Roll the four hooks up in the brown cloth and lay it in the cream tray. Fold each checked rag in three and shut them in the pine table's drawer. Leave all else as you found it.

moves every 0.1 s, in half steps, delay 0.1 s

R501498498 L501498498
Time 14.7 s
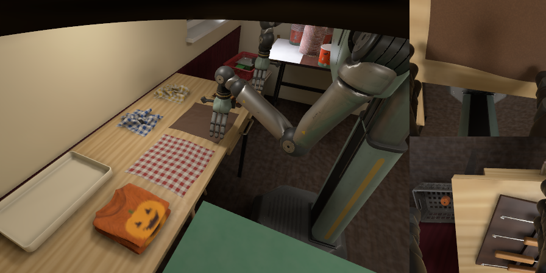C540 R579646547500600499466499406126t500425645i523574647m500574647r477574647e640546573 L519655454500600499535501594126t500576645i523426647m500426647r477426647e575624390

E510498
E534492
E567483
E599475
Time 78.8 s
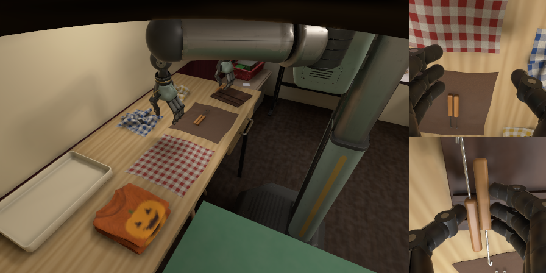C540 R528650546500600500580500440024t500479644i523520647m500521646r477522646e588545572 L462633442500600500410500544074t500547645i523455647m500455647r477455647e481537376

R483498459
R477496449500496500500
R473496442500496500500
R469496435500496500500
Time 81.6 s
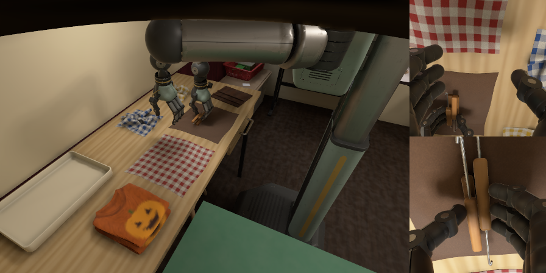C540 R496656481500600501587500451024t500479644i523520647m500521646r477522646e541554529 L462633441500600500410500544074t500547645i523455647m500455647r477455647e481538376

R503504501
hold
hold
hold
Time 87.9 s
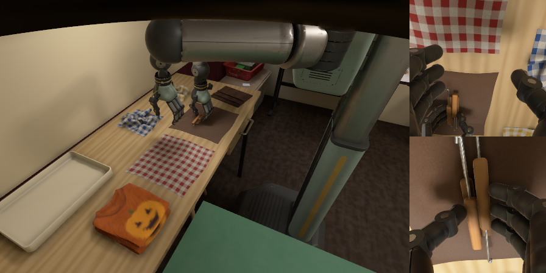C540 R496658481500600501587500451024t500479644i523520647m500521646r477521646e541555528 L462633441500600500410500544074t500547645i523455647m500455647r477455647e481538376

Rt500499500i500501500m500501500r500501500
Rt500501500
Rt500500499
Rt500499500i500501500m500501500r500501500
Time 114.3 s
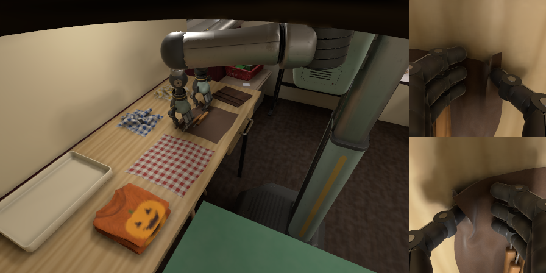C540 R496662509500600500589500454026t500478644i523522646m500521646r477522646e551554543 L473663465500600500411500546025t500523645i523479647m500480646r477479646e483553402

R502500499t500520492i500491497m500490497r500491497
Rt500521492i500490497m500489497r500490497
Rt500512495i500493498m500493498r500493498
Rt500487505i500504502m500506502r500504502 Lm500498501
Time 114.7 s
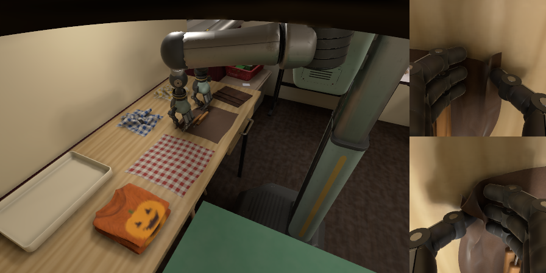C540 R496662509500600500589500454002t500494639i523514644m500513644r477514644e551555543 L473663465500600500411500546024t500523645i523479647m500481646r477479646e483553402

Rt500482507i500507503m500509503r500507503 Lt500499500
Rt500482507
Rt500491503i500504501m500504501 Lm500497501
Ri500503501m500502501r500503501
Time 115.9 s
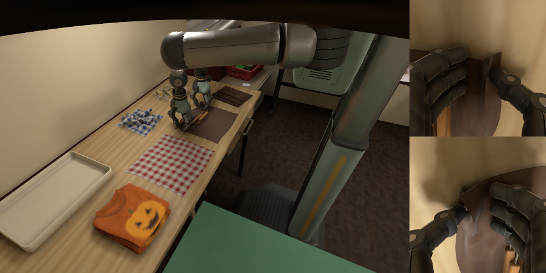C540 R496661509500600500589500454024t500479645i523520647m500520647r477520647e551554543 L473663464500600500411500546023t500521645i523480647m500480647r477480646e483553402

R503500498r500499500 L505500497t500489496i500505498m500506498r500505498
R506500499t500503499i500498500m500498500r500499500 L505500497t500490496i500506498m500506498r500506498
Rt500508497i500496499m500496499r500496499 Lm500505499
R505500497t500511496i500494498m500494498r500495498 L503498498t500496499r500503500
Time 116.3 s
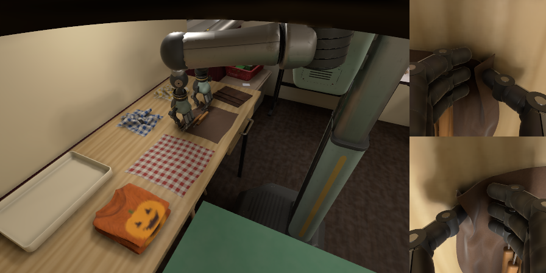C540 R497661509500600500589500454020t500480645i523519646m500518646r477518646e551554544 L473663464500600500411500546009t500512642i523485645m500485645r477484645e483553401

R505500497r500495499 L505498497t500497500i500502500m500503500r500502500
R505500497m500496499 L505498497i500502500r500502500
Rt500504499i500498500r500497500 L505500497t500498500i500502500m500502500r500502500
R505500497i500498500m500498500 L505500497t500497500i500502500m500502500r500502500
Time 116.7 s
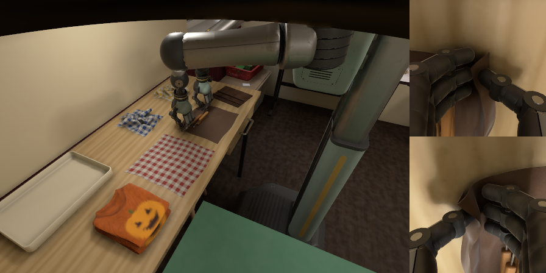C540 R497662508500600500589500454005t500490641i523514645m500513645r477513645e551555544 L474663464500600500411500546003t500509641i523488645m500488645r477487645e483553401

Rt500503500m500498500r500498500 L505500497i500502500m500502500r500502500
R504500500i500498500m500498500 L505498497i500502500m500503499r500502500
R506500499t500502500i500498500m500498500r500499500 L505500497t500497499i500502500r500502500
Rt500502500i500498500m500498500r500498500 L503500498t500497499i500502500m500504499r500502500
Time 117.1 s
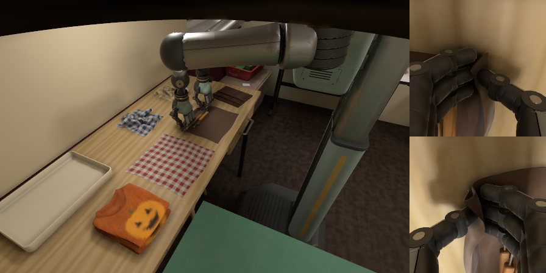C540 R498662508500600500589500454001t500492641i523511645m500511645r477511645e551555544 L475663463500600500411500546001t500508642i523490645m500489645r477489645e483553400

Rt500503499i500498500m500498500 Li500502500r500502500
Rm500497500 Lt500496499
Ri500498500r500499500 L503500498
Rt500503499r500499500 Li500501500m500504499r500501500
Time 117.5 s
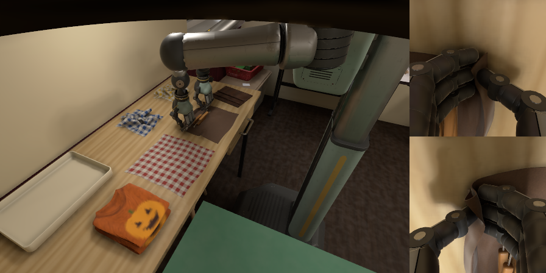C540 R498662508500600500589500454000t500492642i523510645m500510645r477509645e551555544 L475663463500600500411500546001t500508642i523492645m500489645r477491645e483553400

Li500501500r500501500
Rt500504499m500497499r500499500 Lm500505499
Rr500499500 Lt500496498i500501500r500501500
Ri500499500 Lr500501500
Rm500496499r500499500 Lt500495498i500501500
R503500498501500502500 L502498499502500503500
R505496497502500508500t500504499r500499500 L503496498503500510500
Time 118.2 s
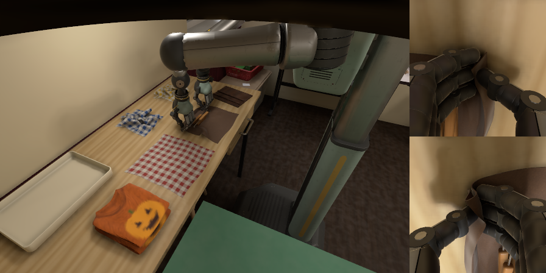C540 R498662508500600500589500454000t500493642i523508645m500510645r477508645e552555544 L475663463500600500411500546000t500507642i523493645m500489646r477492645e483553400

R508494498504500511500 L507494496504500511500r500501500
R508490498505500513500i500499500r500499500 L509490495507500512500m500506498
R509488495505500513500t500505498m500495499r500499500 L509488495507500512500i500501500
R510486497507500512500r500498500 L509488495505500513500
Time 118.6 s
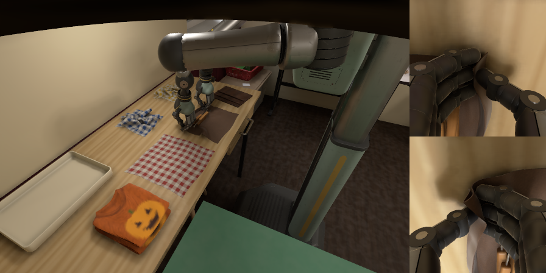C540 R499661508493600503589508454000t500493642i523507645m500511646r477507645e554554547 L476662463493600503412492546000t500507642i523493645m500489646r477493645e482553397

R510488497507500512500i500499500 L509488495505500513500
R508488498505500513500m500494498 L507488496507500512500
R508488498505500513500t500505498i500499500 L507488496507500512500
R508490498505500513500 L507490496507500512500
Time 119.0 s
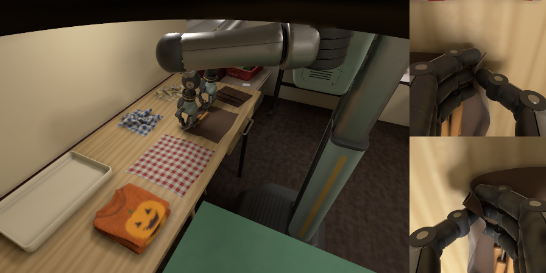C540 R501658507483598508587518455000t500494642i523506645m500511646r477506645e556553550 L477659462483598508413481545000t500506642i523494645m500489646r477493645e482552393

R507494496506500510500i500499500 L507494496506500510500
R503496498503500505500m500493498r500499500
hold
hold
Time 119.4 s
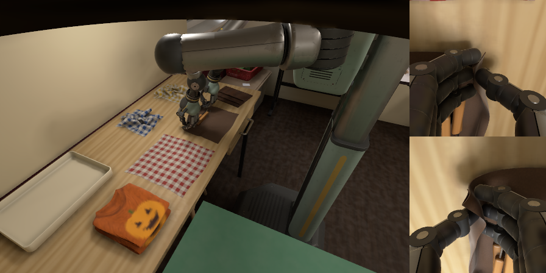C540 R501657507476597511586526456000t500494642i523506645m500511646r477506645e557553551 L478658461477596512414474544000t500506642i523494645m500489646r477493645e481551390

Lt500496499
Ri500499500
hold
Rt500506498 Lt500495498i500501500m500507498r500501500
L502498499
hold
R503498498501500502500m500492498r500499500 L502498499499500503500m500508498r500501500
R506496499504500507500i500499500 L505496497502500508500
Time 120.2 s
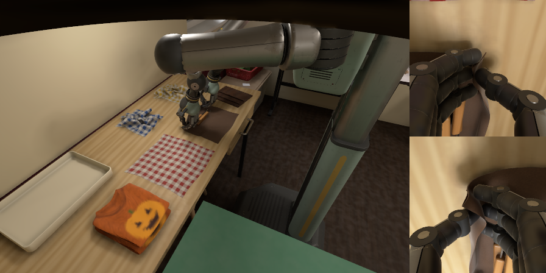C540 R501657507476597511586526456000t500494643i523505645m500511647r477505645e557553551 L478658461477597512414474544000t500506642i523495645m500489647r477494645e481551390

R508494498505500513500 L507494496505500513500
R508492498506500515500t500506497r500498499 L508492493508498514500i500501500r500501500
R511492498508500514500t500507497m500491497 L508490493508500514500t500494498
R511492498508500514500i500499500 L508492493506500515500
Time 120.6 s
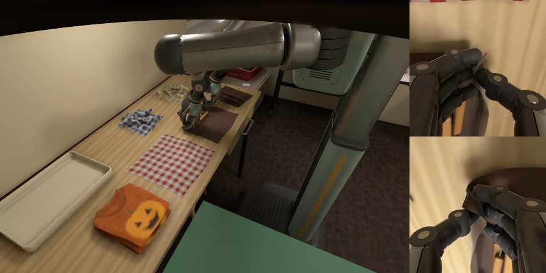C540 R502656507469594514583534456000t500494643i523504645m500511647r477505645e558553552 L478657461469594515417466543000t500506643i523495645m500489647r477495645e481552389

R511492498506500515500 L508492493506500515500m500508497
R511490498506500515500r500499500 L510492494507500512500i500501500r500501500
R511490496506500515500 L510490494508500514500t500494497m500509497
R511492496507500512500 L508490493506500515500
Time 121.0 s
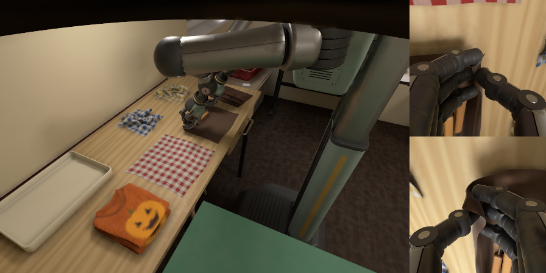C540 R504654507459589519579545458000t500494643i523504645m500511648r477504645e559554553 L480656460460589520421455541000t500506643i523496645m500489647r477495645e481552387

R510492497507500512500 L508492493506500515500t500493497e500500504
R508494498506500515500 L506494494506500515500
R508496498505500513500 L505494497506500510500i500501500
L503496498503498505500
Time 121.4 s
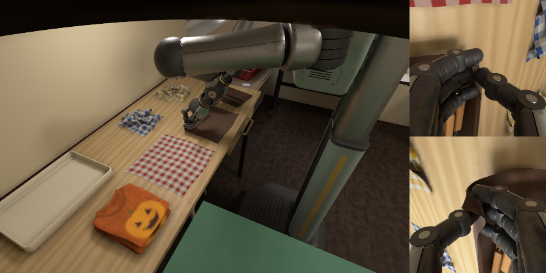C540 R506653506450583524573556461000t500494643i523504645m500511648r477504645e558555552 L481654458449583525427444539000t500506643i523496645m500489648r477495645e481553387

hold
Lr500502500
hold
L503498498m500510497r500502499
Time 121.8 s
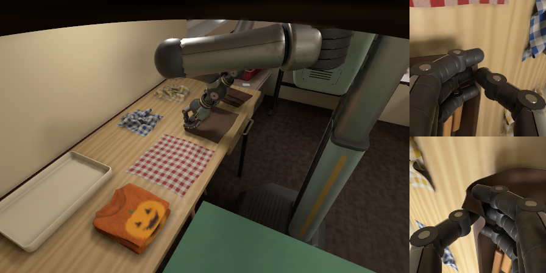C540 R506653506448582525572557462000t500494643i523504645m500511648r477504645e558556552 L481654458448582525427442537000t500506643i523497645m500489648r477495645e481553387

R505496497 L508498498
R509496495 L510498497
R510496494e495496496 L511496496
R510496494 L511496496
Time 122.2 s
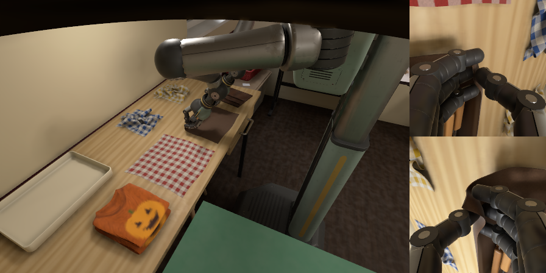C540 R507653505448582525573557462000t500494643i523504645m500511648r477504645e558555551 L482654458448582525427443537000t500506643i523497645m500489648r477496645e481554388

R510496494 L514496496
R512496493 L514496496
R512496493 L514496496
R512496493 L513498495
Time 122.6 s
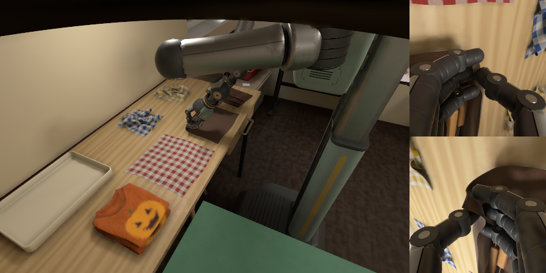C540 R509652505448582525572557462000t500494643i523503645m500511648r477504645e557556551 L484653457448582525427442538000t500506643i523497645m500489648r477496645e482554388

R512498493 L515500494
R512498493 L515500494
R514500492 L515498494
R514500492 L513498495
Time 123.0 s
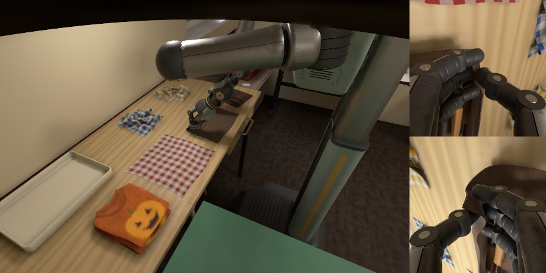C540 R511652503448582525572557462000t500494643i523503645m500511648r477504645e557557550 L487653456448582525427443538000t500506643i523497645m500489648r477496644e482555389

R515500494 L513500495
R513498495 L513500495
R511498496 L513498495
R509498495 L510498497
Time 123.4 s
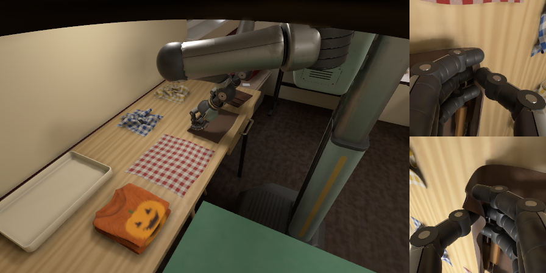C540 R514652502448582525572557462000t500494643i523503645m500511648r477504645e556558549 L490653455448582525427442538000t500506643i523497645m500489648r477496644e482556390

hold
hold
hold
hold
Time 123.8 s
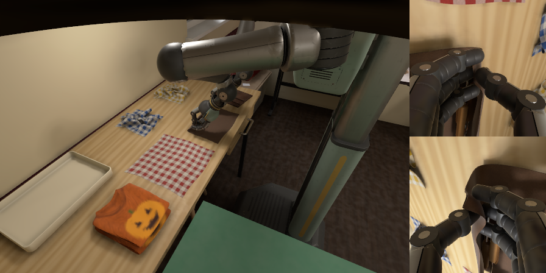C540 R514652502448582525572557462000t500494643i523503645m500511648r477504645e556558549 L490653455448582525427442538000t500506643i523497645m500489648r477497644e482557390

hold
hold
R505500497 L506500499
R507502496 L510502497
R510504494 L511504496
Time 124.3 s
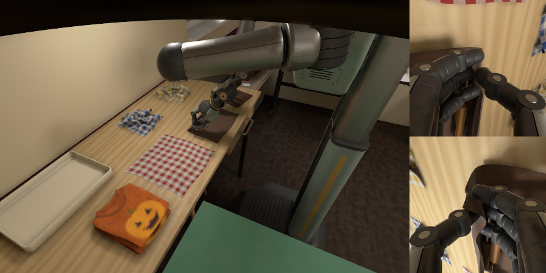C540 R514652502448582525572557462000t500494643i523503645m500511648r477504645e556558548 L490653455448582525427442537000t500506643i523497645m500489648r477497644e482557390

R511504491 L513504495
R511504491 L513504495
R509504492 L513504495
R510504494 L511504496
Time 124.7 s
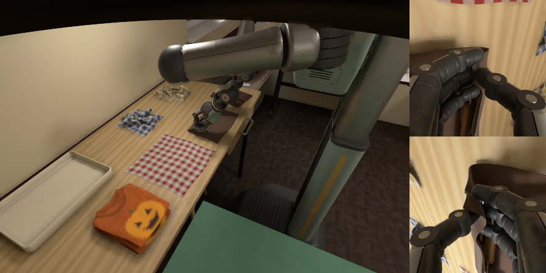C540 R516654500449582525572557462000t500494643i523503645m500511648r477504645e555560547 L493655454448582525427443538000t500506643i523497645m500489648r477497644e482558391

R509502495 L510502497
hold
R503498498500498500500
hold
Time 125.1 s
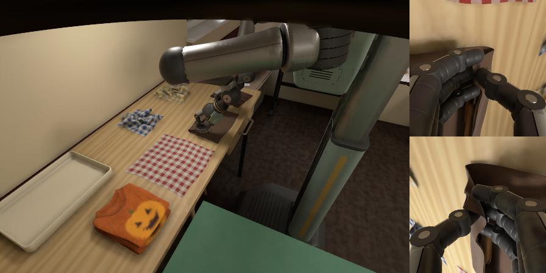C540 R517654499449582525572557462000t500494643i523503645m500511648r477504645e555561546 L494656453448582525427442538000t500506643i523497645m500489648r477497644e483560392

hold
hold
hold
hold
R500498500t500506498 Lt500494497m500509496
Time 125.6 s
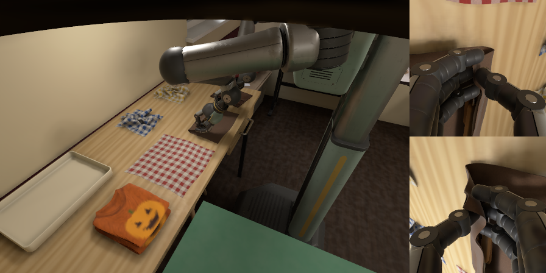C540 R517654499448582525573557462000t500494643i523503645m500511648r477504645e555561547 L494656453448582525427442538000t500506643i523497645m500489648r477497644e483560392

Rt500501500i500502501m500494498r500502501 L501498502t500498499i500497501m500506498r500498501
R500496500t500493501i500508501m500500498r500508501 L498496501t500506501i500492502m500500499r500492502
R498496501t500495502i500506502m500498499r500505502 L498496501t500505502i500494502m500502499r500494503
R498496501t500491501i500508501m500502499r500507501 L498496501t500509501i500492501m500498498r500492501
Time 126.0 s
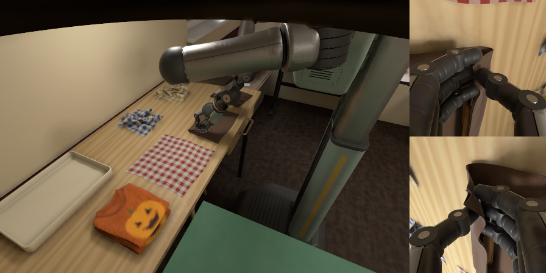C540 R517654500448582525573557462001t500492644i523507645m500511647r477508646e555560547 L494655453448582525427443538001t500508644i523493646m500489648r477493645e483559391

R499496503t500495501i500503501m500501500r500502501 L498494501t500504501i500497500m500499499r500498500
Rt500494500i500505500m500504500r500505500 Lt500506500i500495500m500496500r500495500
R500494500t500498500i500501500m500501500r500502500 L500494500499502498500t500502500i500498500m500498500r500498500
R502492499496500493500t500496500i500504500m500504500r500505500 L502492499495502491500t500504500i500495500m500495500r500495500
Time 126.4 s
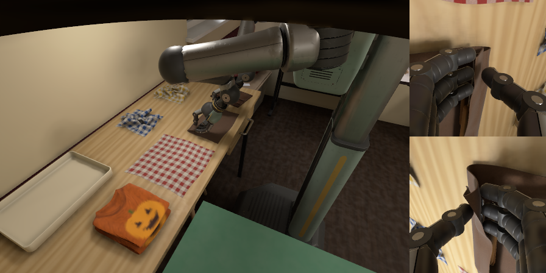C540 R516654500448582525573557462010t500485645i523513646m500513647r477513647e556560548 L493655454449582525427443538010t500515645i523487646m500487646r477487646e482558391

R503490498493502483500t500499500i500502500m500502500r500502500 L502490499493500483500t500502500i500498500m500498500r500498500
R506488499490500478500t500495500i500505500m500505500r500505500e509470516 L503488498491500480500t500505500i500495500m500495500r500495500
R508486498490500478500t500499500i500502500m500502500r500501500 L506486494491500480500t500502500i500498500m500498500r500498500e496472489
R510484497490500478500t500495500i500504500m500504500r500504500 L508484493490500478500t500505500i500495500m500495500r500495500
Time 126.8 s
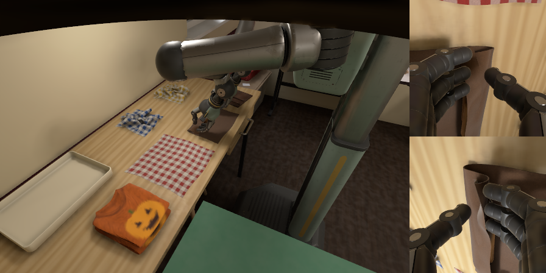C540 R517652500459589520579546459016t500483645i523516646m500516647r477516647e557556550 L493653453459589520421454541016t500517645i523484646m500484646r477484646e482555388

R512484497490500478500t500498500i500501500m500501500r500501500 L509484495490500478500t500502500i500498500m500498500r500498500
R511484498491500480500t500495500i500505500m500504500r500505500 L508486493490500478500t500505500i500495500m500495500r500495500
R512486497491500480500t500499500i500502500m500501500r500501500e505476509 L508484493491500480500t500502500i500498500m500499500r500498500
R512486497491500480500t500496500i500505500m500505500r500504500e504476507 L508484493491500480500t500505500i500495500m500496500r500496500
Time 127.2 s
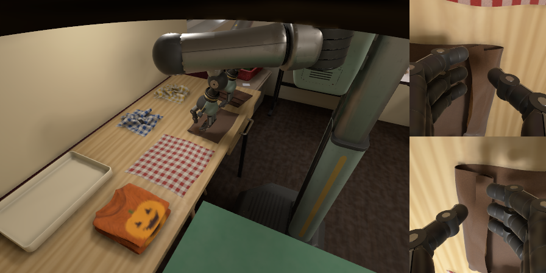C540 R520649499473595513585530456022t500479645i523519646m500519647r477519647e559551553 L495650452474596513415471544023t500521645i523480646m500480646r477480646e481550386

R510486497491500480500t500499500i500501500m500502500r500501500e503482505 L506486494491500480500t500502500i500499500m500499500r500499500
R508488498490502478500t500495500i500504500m500505500r500505500e503488505 L506490494489500481500t500505500i500496500m500495500r500496500
R504490500491500480500t500493500i500507500m500507500r500507500e498480501 L504490495489500481500t500507500i500493500m500493500r500493500
R504494500495500487500t500490500i500510500m500510500r500510500e495486496 Lt500510500i500490500m500490500r500490500
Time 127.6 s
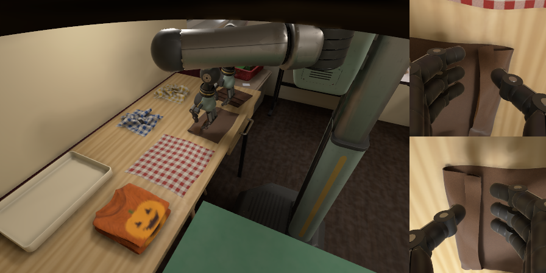C540 R522646499488599505588513454028t500476645i523522646m500522647r477522647e560547554 L497648450488599506412487545030t500525645i523477646m500477646r477477646e481547385

Rt500490500i500510500m500509500r500510500 L502496499498500497500t500509500i500491500m500491500r500491500
hold
L503500498
Rr500501500
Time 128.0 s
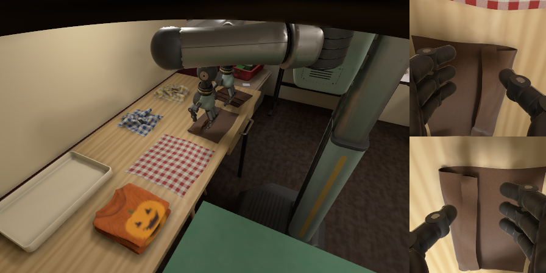C540 R522646499492600504589508454048t500466645i523533647m500532647r477533647e559545554 L497647450492600504412491546049t500534645i523467647m500467646r477467646e481546385

Rm500501500
L502500499
R501500502
L502500499
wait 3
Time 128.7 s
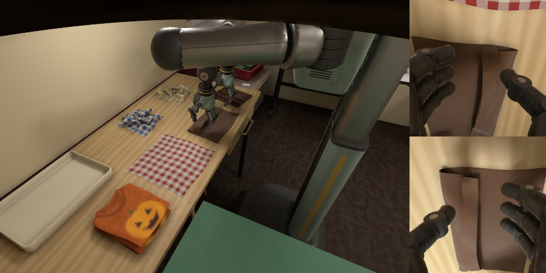C540 R522646499492600504589509454050t500466645i523533647m500533647r477533647e559545554 L497647450492600504412491546050t500534645i523467647m500467646r477467646e481546385

R509504492 L511504498499500498500
R516510488498500497500 L519510496498500497500
R522514482 L525514492498500497500
R526516480498500497500 L530516492500500496500
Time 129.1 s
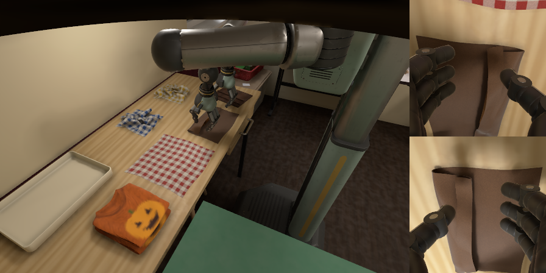C540 R524648498494600503589507454050t500466645i523533647m500533647r477533647e559546554 L499649449493600503411493546050t500534645i523467647m500467646r477467646e481547386

R529520478498500497500 L534520491499500494500
R527520479498500497500 L533520492
R526520480497500495500 L530518492498500497500
R523518484 L526518494498500497500
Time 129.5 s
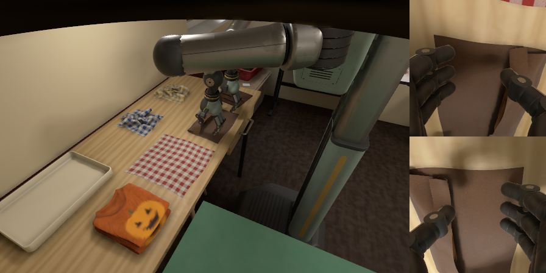C540 R530652493497600501589504454050t500466645i523533647m500533647r477533647e558550552 L506653448497600502411496546050t500534645i523467647m500467646r477467646e481551386

R516518488498500497500 L520518495498500497500
R511518491498500497500 L514518496498500497500
R507516496 L508516498
R503514498e495502496 L502514499
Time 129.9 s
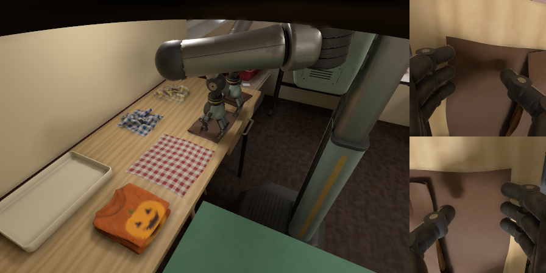C540 R533657491499600500589501454050t500466645i523533647m500533647r477533647e558554551 L510658447499600500411499546050t500534645i523467647m500467646r477467646e482555388

R502512499e496500498 L502512499
R502512499e498506497 L502514499
R502512499e501512497 L503512501
R502512499 L502512499
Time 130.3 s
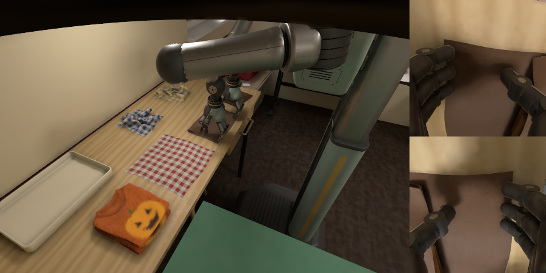C540 R533660490499600500589501454050t500466645i523533647m500533647r477533647e557554551 L510661447499600500411499546050t500534645i523467647m500467646r477467646e482556388

R502508499 L500510500500500500500
R502508499 L502508499
hold
hold
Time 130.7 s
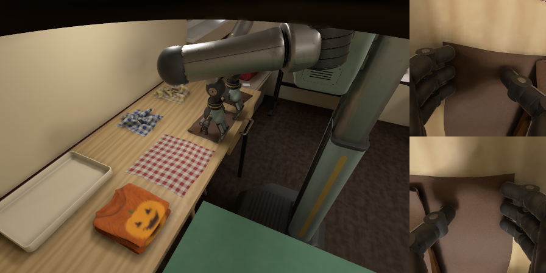C540 R533661490499600500589500454049t500466645i523533646m500532646r477532646e557556550 L510663447500600500411500546049t500534645i523467646m500467646r477468646e482558388

Rr500501500
Lr500499501
Rt500502500i500499500m500499500r500499500 Lt500498500i500501501m500501501r500501501
R500504500t500503499 L500504500t500497499i500501500m500501500r500501500
R498504501t500506499i500497500m500497500r500497500 L498504501t500492499i500503500m500503500r500503500
R497504502t500503500 L497504502t500488497i500506499m500506499r500506499
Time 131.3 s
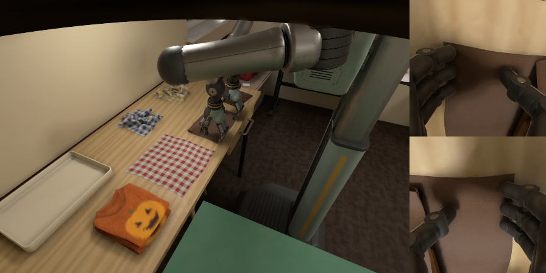C540 R533661490500600499589500454048t500467645i523533646m500532646r477532646e557556550 L510663447500600500411500546047t500533645i523468646m500468646r477468646e482558388

Ri500499500m500499500r500499500 L495504503t500500501i500501500m500501500r500501500
R495504503t500505499i500497500m500497500r500497500 Lt500500501i500503501m500503501r500503501
Rt500502500 L497502502t500500501i500500501m500500501r500500501
R496504505t500503500i500496500m500496500r500496500 L497502502t500495499i500502500m500502500r500502500
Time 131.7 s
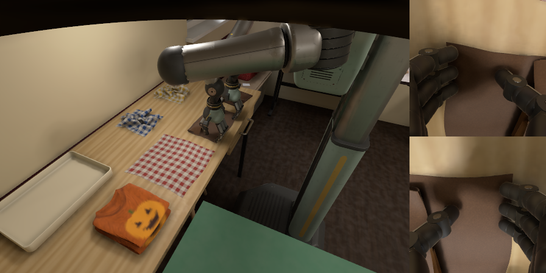C540 R532661491500600499589500454042t500471644i523531646m500531646r477531646e557556550 L509663447500600500411500546040t500529645i523471646m500471646r477471646e482558388

Rt500503501i500496501m500496501r500496501 L497504502t500498500i500502500m500502500r500502500
R495504503i500496501m500496501r500496501 L497504502t500498500i500505500m500505500r500505500
R495504503t500504500i500496500m500496500r500496500 L497504502t500498501
R495504503i500495500m500495500r500495500 L497504502
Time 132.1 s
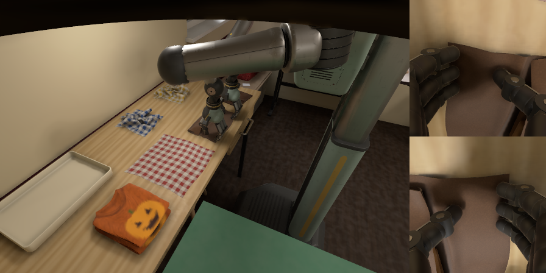C540 R531661491500600499589500454036t500474645i523528647m500527647r477528647e557556550 L508663448500600500411500546035t500526644i523473646m500473646r477473646e482558388

Rt500504500i500495500m500495500r500495500 L497504502t500496500i500504500m500504500r500504500
R497504502t500504500i500495500m500495500r500495500 L494504501i500504500m500504500r500504500
R498504504t500505500i500495500m500496500r500496500 Lt500495500
R496504505i500495500m500496500r500496500 L496504500i500504500m500504500r500504500
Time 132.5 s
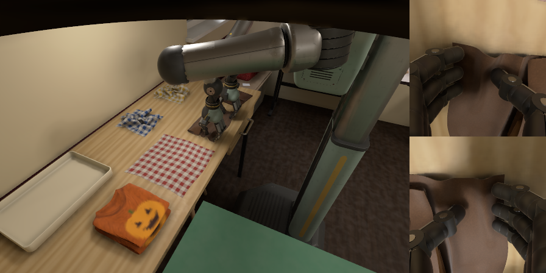C540 R530661491500600499589500454026t500478645i523522646m500522646r477522646e557556551 L508663448500600500411500546027t500522645i523478646m500477646r477478646e482558389

Rt500504500m500496500r500496500 L497504502t500496501i500504501r500504501
R497504502t500503500i500496500m500496500r500496500 L497504502t500497500m500503501
R497504502t500504500i500496500m500496500r500496500 L497504502t500496500i500504501m500503501r500504501
R497504502m500496500r500496500 L496504500i500505500m500504501r500505500
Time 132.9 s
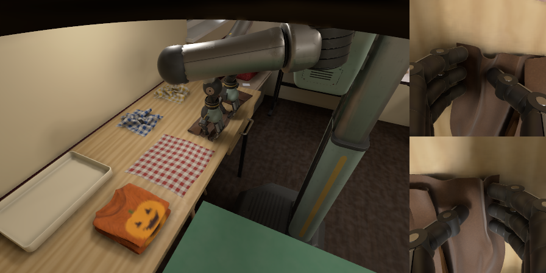C540 R530661492500600500589500454019t500482645i523518646m500518646r477519646e557556551 L507663448500600500411500546021t500519645i523481646m500480646r477481646e482558389

R497504502t500504501i500496501 L496504500t500496500i500505500m500505500r500505500
R497504502m500497501r500497501 L496504500i500505500m500505500r500505500
R497504502t500504501i500496501m500497501r500497501 L497504502t500496500i500504500m500505500r500505500
R497504502t500503500i500495500m500496500r500496500 L497504502i500504500m500504500r500504500
